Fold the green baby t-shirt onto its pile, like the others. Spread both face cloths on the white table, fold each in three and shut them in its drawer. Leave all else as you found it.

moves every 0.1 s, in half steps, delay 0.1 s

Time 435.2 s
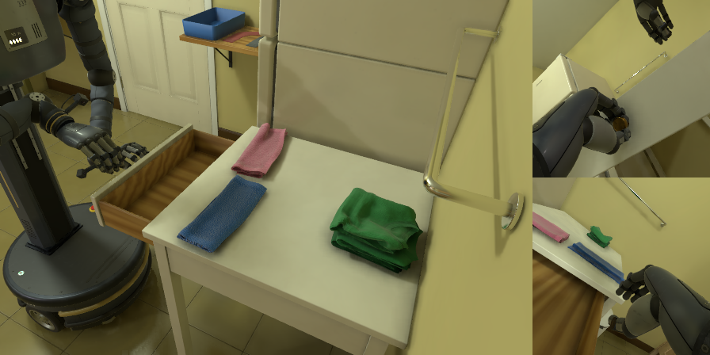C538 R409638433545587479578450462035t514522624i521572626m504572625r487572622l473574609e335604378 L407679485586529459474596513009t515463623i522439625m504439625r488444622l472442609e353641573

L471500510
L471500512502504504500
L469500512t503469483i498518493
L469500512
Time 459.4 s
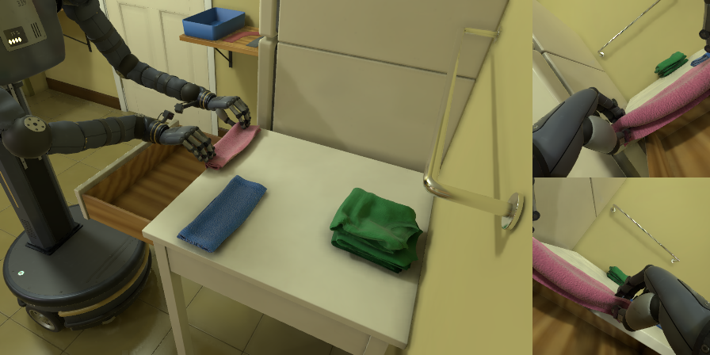C538 R463652467569566472562425475007t516538623i521560625m504561625r487556622l473558610e373612422 L484652510564566462443575534006t515464623i521442625m504442625r487447622l472445609e374634583

R504488498505498510500e507484487 L506486498505500510500
R506488496505498512500 L506486498505498512500t501487496m500505498r500501500
R510488493505498516500 L508486495509498515500i500508497l500501500e551460534
R511488493508496521500 L510486495512498519500t501486495m500505498e563448537
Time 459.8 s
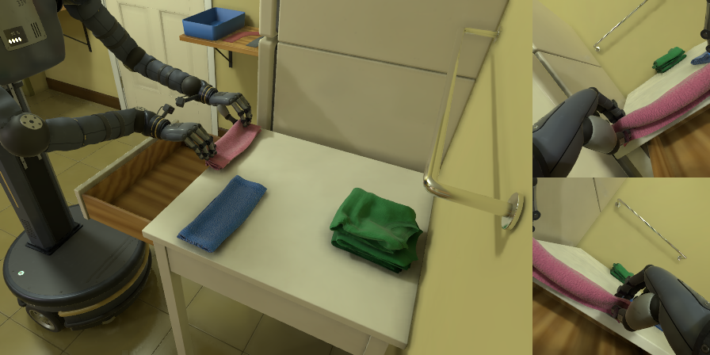C538 R464649466563574476569433473007t517538623i521560625m504561625r487555621l473557610e374609418 L486649510558574466436567537006t515465624i521443625m504443625r487448622l472446609e384627590

R513486493510496523500 L512488497512498521500e567442531
R513490491508496523500 L512490495512498523500
R513492491508496523500 L510492495514500521500
R513494493508498521500 L508494495512500519500
